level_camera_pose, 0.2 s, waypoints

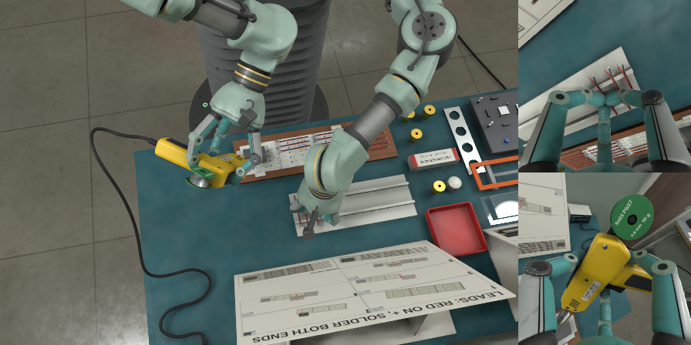R -91 702 303, -41 57 -71, -87 0 50, 63, tips 0 -42 146, 33 19 146, -34 20 146. L 108 939 300, 0 100 0, -98 0 -18, 1, tips 0 9 132, 7 -4 132, -7 -4 132. Base. Camera 951, -2 92 38, 100 2 0
R477676326459557429413500550063t500500500i500500500m500500500 L527735325500600500402500482001t500500500i500500500m500500500 B500500500

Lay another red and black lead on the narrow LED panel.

R477675326459557429413500550049t501529491i472471483m515491496 L527733326500600500401500489000t500497499i497502498m503502497
